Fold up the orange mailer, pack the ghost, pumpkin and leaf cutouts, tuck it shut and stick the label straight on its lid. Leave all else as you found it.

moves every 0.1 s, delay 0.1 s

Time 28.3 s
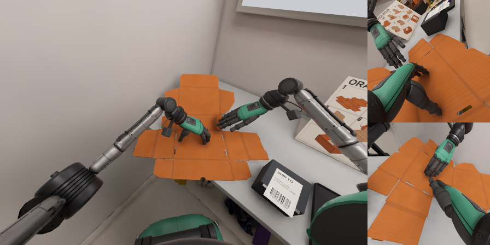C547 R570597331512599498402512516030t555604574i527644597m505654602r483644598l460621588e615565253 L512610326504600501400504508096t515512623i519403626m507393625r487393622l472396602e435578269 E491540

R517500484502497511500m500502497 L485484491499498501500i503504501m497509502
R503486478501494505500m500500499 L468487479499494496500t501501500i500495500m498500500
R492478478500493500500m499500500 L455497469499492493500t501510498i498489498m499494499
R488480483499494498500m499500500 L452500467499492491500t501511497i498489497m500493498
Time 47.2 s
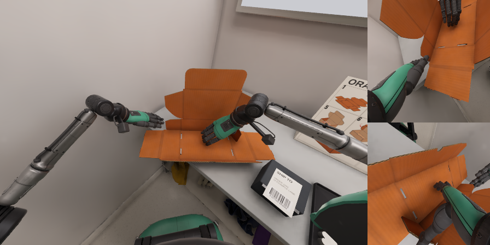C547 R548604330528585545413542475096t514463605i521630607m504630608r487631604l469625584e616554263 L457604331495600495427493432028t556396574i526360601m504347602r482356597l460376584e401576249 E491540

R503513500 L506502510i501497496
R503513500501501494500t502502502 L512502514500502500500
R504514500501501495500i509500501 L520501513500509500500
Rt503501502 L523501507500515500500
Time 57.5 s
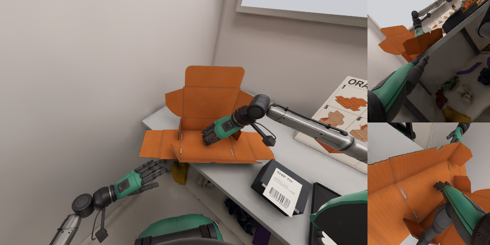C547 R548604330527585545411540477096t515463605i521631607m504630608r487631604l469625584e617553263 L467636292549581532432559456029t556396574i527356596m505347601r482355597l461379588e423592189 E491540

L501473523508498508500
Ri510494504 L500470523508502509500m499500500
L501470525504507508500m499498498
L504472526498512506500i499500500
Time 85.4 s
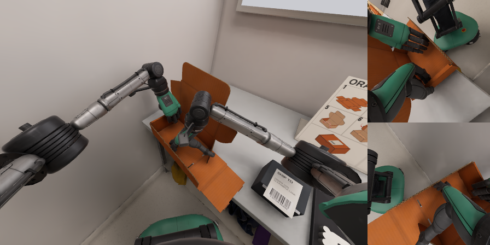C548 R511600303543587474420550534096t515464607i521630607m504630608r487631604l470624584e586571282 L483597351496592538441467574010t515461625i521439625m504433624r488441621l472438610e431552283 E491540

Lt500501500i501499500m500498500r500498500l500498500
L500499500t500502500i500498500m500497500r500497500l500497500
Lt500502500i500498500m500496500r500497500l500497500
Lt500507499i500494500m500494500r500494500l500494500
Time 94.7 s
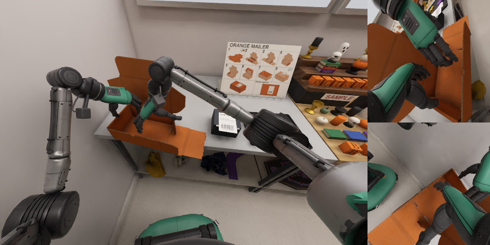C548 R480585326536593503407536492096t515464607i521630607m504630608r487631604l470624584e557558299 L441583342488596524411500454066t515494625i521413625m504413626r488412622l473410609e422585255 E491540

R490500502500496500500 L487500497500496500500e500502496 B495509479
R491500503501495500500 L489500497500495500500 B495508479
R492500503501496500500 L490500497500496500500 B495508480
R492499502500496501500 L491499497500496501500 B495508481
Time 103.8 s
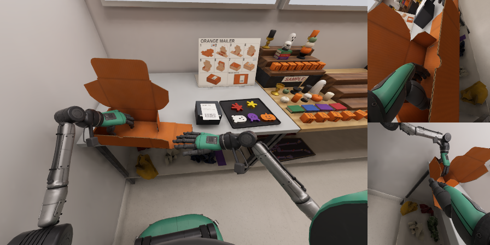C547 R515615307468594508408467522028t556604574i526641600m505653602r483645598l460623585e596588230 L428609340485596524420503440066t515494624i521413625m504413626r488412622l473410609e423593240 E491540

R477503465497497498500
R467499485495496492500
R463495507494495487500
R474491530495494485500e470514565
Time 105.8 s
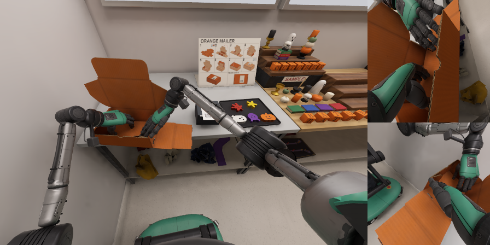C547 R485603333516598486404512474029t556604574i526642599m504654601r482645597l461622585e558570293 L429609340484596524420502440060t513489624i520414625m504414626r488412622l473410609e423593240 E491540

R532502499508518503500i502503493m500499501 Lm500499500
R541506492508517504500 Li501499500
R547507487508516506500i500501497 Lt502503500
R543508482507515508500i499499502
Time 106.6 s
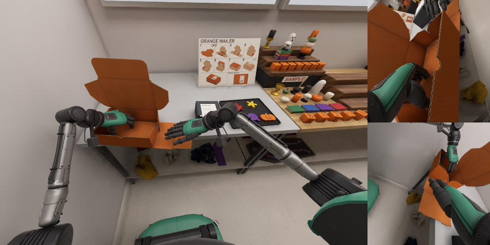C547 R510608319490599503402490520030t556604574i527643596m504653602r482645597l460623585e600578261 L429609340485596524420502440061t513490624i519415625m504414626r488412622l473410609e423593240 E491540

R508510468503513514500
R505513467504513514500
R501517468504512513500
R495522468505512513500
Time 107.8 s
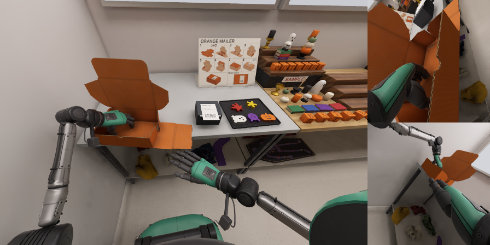C547 R507622293459587526426451546029t556604574i527643597m504653602r482645597l460623585e608575218 L429609340484596524420502440061t513490624i519414625m504414626r488412622l473410609e423593240 E491540

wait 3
R498501502
hold
R499501502
hold
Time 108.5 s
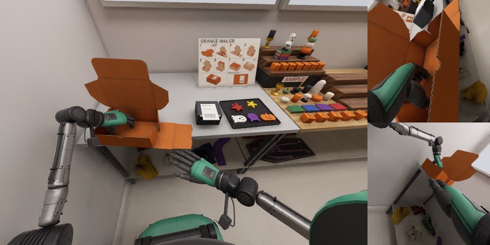C547 R507623293459587525425452546029t556604574i527643597m504653602r482645597l460623585e608575218 L429609340484596524420502440061t513490624i519414625m504414626r488412622l473410609e423593240 E491540

hold
R493515501502503503500
R486529501503506505500
R482535502504507506500
R483531507504506506500
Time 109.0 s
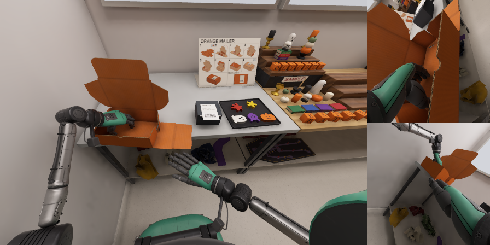C547 R503632294456584532432446549029t556604574i527643597m504653602r482645597l460623585e603580216 L429609340485596524420502440061t513490624i519414625m504414626r488412622l473410609e423593240 E491540

R486521518503504505500
R489509530502502502500
R492496533502502499500
R496486530504504496500
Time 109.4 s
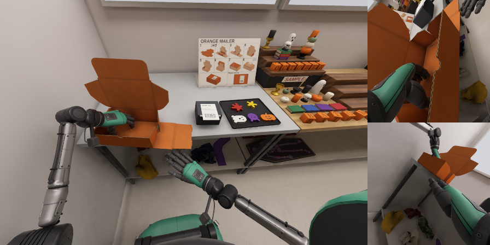C547 R498636304454581537436441549029t556604574i527643597m504653602r482645597l460623585e597587223 L429609340485596524420502440061t513490624i519415625m504414626r488412622l473410609e423593240 E491540

R500477524507503492500
R503471521508501490500
R503469523506496491500
R501472525502492493500e507502529
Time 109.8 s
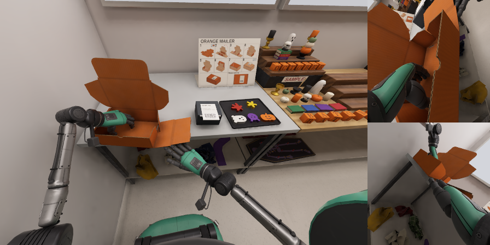C547 R499626313464582545429445544028t556604574i527643597m505650605r482645597l460623585e590590220 L429609340484596524420502440061t513490624i519414625m504414626r488412622l473410609e423593240 E491540

R499482519500493496500i500501500e508500527
R499493508e503500511
Rm498504496e501500502
Ri500501499
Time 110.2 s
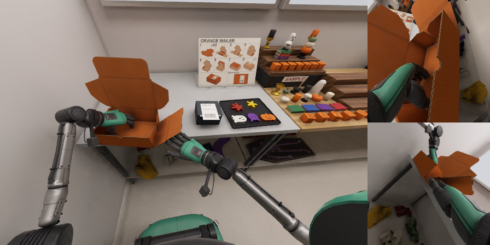C547 R499621317464583543424448539028t556604574i527643598m505651605r482645597l460623585e592590227 L429609340485596524420502440061t513490624i519415625m504414626r488412622l473410609e423593240 E491540

Rm499505495
Ri500501498m499505494
Ri500500499m499504495
Rm500505494
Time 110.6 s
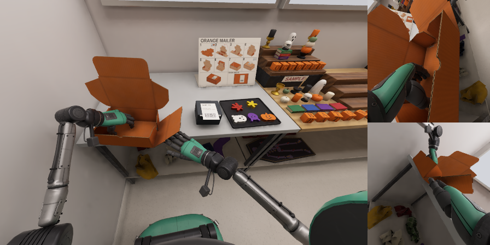C547 R499620317464583543425447540029t556604574i527644597m503652604r482645597l460623585e592590227 L429609340485596524420502440061t513490624i519415625m504414626r488412622l473410609e423593240 E491540

R498499502499499500500m500505493
R496494507496495499500
R494488512492491499500m501505493
R493485514490489498500
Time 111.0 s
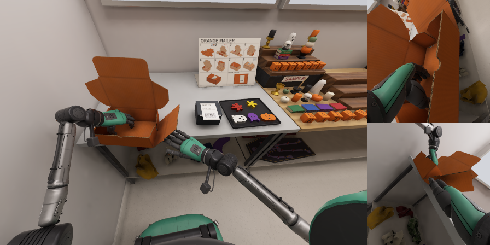C547 R498618319463586536422450537029t556604574i527643596m504653603r482645597l460623585e594589234 L429609340484596524420502440061t513490624i519414625m504414626r488412622l473410609e423593240 E491540

R492486513490489497500m500505492
R490486512490489496500m500505492
R490487511490490496500m500505492
R490489509492492497500m499505492
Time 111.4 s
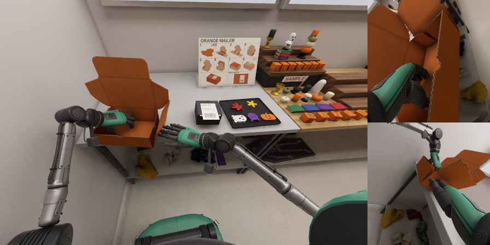C547 R495612322463591518414459531029t556604574i527643596m505652604r482645597l460623585e594587250 L429609340484596524420502440061t513490624i519415625m504414626r488412622l473410609e423593240 E491540

R491492507494494498500m499505490
R493495504
R499498501499498498500m499507487
R516501496499497495500m500507490
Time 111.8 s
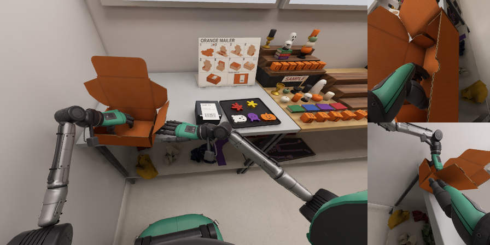C547 R494610323465593511411463528028t556604574i527643596m503650602r482645597l460623585e593586256 L428609340484596524420502440062t512492624i518416624m504414626r488412622l473410609e423593240 E491540

R532500490498495493500m501508489
R539499484498495493500m502505493
R540497481m501503496
R540495478499500499500m501502499
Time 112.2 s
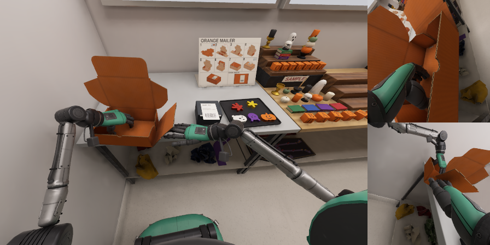C547 R509609317471596508407470524032t556604574i527643596m504657593r482645597l460623585e604578251 L428609340484596524420502440062t512492624i518415624m504414626r488412622l473410609e423593240 E491540

R538494477499502501500m501500503
R530495480m500497506
R521497486500501500500m500497506
R511499494m500498504
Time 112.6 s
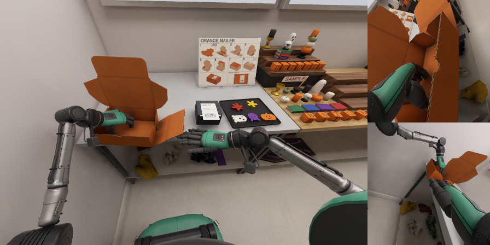C547 R521607309470595508408469526031t556604574i527643596m504656597r482645597l460623585e616566241 L428609340484596524420502440062t512492624i518415624m504414626r488412622l473410609e423593240 E491540

Rm500497504
Rm500498504
hold
hold
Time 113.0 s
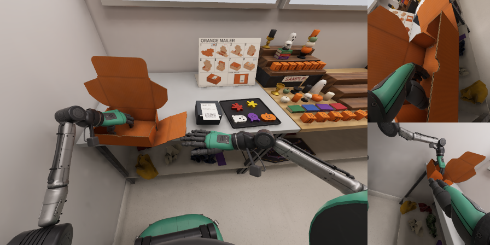C547 R522607308470595508408469526030t556604574i527643596m505654601r482645597l460623585e617565240 L428609340484596524420502440062t512492624i518415624m504414626r488412622l473410609e423593240 E491540

Rt505497502i499498504m500498502
Rt521476515i498489512m500492507r501496504
Rt519446534i496479519m499476517r502487512l502496505
Rt493419545i496471521m499463519r503479517l505493508
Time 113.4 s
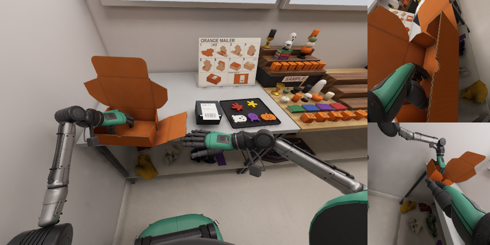C547 R522607308471595508408469526041t574583588i525633608m504644611r483640602l460622586e617565240 L428609340484596524420502440062t512492624i518415624m504414626r488412622l473410609e423593240 E491540

Rt447408536i496473516m500464514r504474517l509487513
Rt443433518m500476507l509486512
Rt462463502m500489502r502483507
Rt487485497r501490504
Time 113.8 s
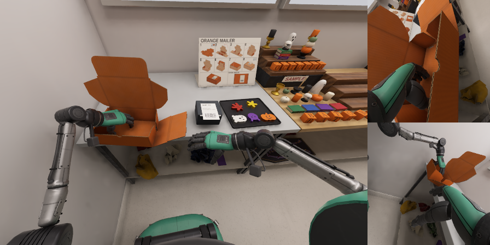C547 R522607308471595508408469526096t522493625i521607623m504607625r487614619l470607600e617565240 L428609340484596524420502440062t512492624i518415624m504414626r488412622l473410609e423593240 E491540

Rt493495498i500499501l502498502
hold
Rr500499500
Re493512493
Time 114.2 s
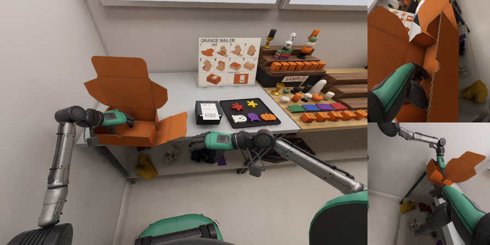C547 R522607308471595508408469526096t516488623i521606624m504606625r488607622l472603603e617565240 L428609340484596524420502440062t512492624i518415624m504414626r488412622l473410609e423593240 E491540

Re486523486
Re480529484
Re478528484
R500501501e476528485
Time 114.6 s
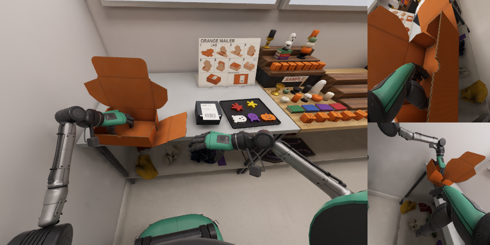C547 R522607308470595508408469525096t515488623i521606624m504606625r488607621l472603603e610576235 L428609340484596524420502440062t512492624i518415624m504414626r488412622l473410609e423593240 E491540

Re474526486
Re479520490
hold
hold
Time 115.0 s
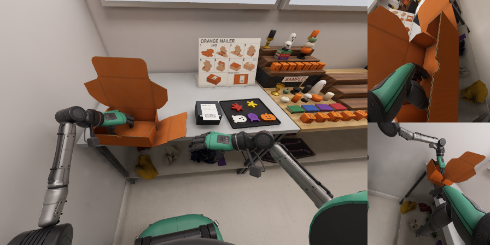C547 R522607308470595508408469525096t515488623i521606624m504606625r488607621l472603603e602584230 L428609340484596524420502440062t512492624i518415624m504414626r488412622l473410609e423593240 E491540

hold
R497501502496503506500
R494502503493505513500
R493504503492506517500
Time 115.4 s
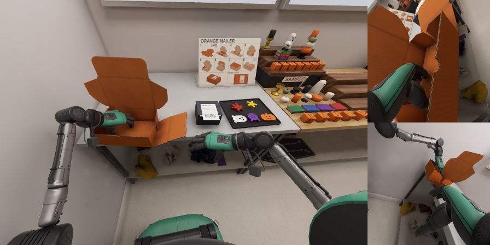C547 R521607308462593505412463530096t515488623i521606624m504606625r488607621l472603603e600585229 L428609340484596524420502440062t512492624i518415624m504414626r488412622l473410609e423593240 E491540

R492504504493506517500
R491504503493506516500
R490503504493506516500
R490503503492506516500
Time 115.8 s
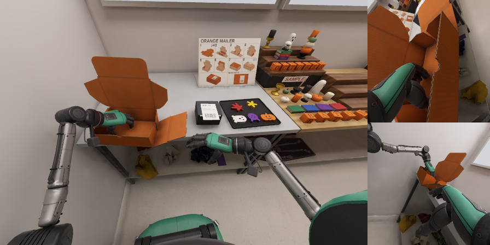C547 R517608309442581500426447541096t515488623i521606624m504606625r488607621l472603603e593589224 L428609340484596524420502440062t512492624i518415624m504414626r488412622l473410609e423593240 E491540

R490503503492506517500
R490504503492506517500
R489504504492505516500
R489504504492505516500
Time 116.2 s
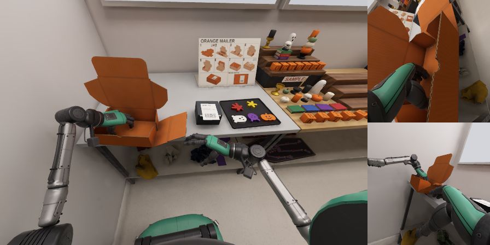C547 R512608310424565497444436553096t515488623i521606624m504606625r488607621l472603603e585593221 L428609340484596524420502440062t512492624i518415624m504414626r488412622l473410609e423593240 E491540

R489504503493506516500
R488505502493506516500
R488505503492506516500
R487504503492506517500e479505495
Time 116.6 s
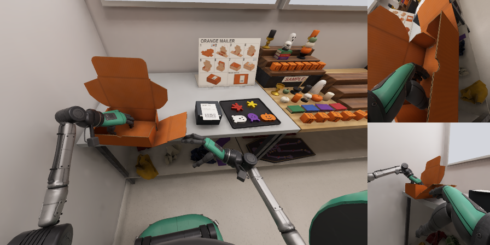C547 R507609311411545498465432564096t515488623i521606624m504606625r488607621l472603603e575596217 L428609340484596524420502440062t512492624i518415624m504414626r488412622l473410609e423593240 E491540

R486504503493506517500e485504496
R485504503493506516500e487503498
R486503503493505515500e487503498
R488502503494504513500e489502499
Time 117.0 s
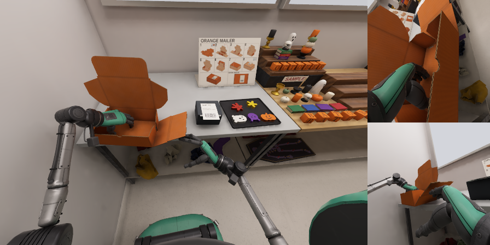C547 R502609312403523502486433573096t515488623i521606624m504606625r488607621l472603603e569598216 L428609340484596524420502440062t512492624i518416624m504414626r488412622l473410609e423593240 E491540

R491502502495504509500e492501499
R494501502497502505500e496500499
hold
hold
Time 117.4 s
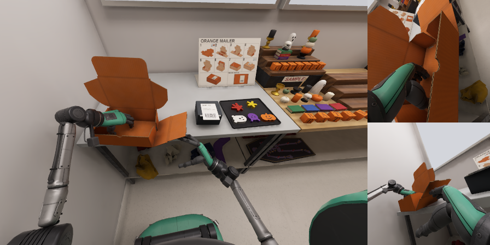C547 R499609313401514505495435576096t515488623i521606624m504606625r488607621l472603603e567598216 L428609340484596524420502440062t512492624i518415624m504414626r488412622l473410609e423593240 E491540

R500501501
hold
hold
R500501501
R500501500
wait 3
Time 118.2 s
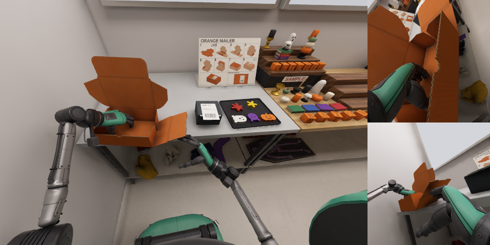C547 R499610313401514505494435576096t515488623i521606624m504606625r488607621l472603603e567598216 L428609340484596524420502440062t512492624i518415624m504414626r488412622l473410609e423593240 E491540

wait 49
R492492506502500500500e506501507
R483483510504500500500e511501514
R478479511505499500500e511501517
R478479510505499500500e502502516
